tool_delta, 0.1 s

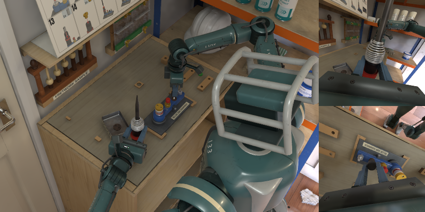R 102 1105 1026, 1 100 -1, -1 -1 -100, 25. L -31 1013 768, 31 9 95, 95 0 -31, 35. Base. Camera 2101, 3 76 65, 100 -4 0

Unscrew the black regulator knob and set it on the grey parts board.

R496498483500500502492 L502500500500500500491 B500500500
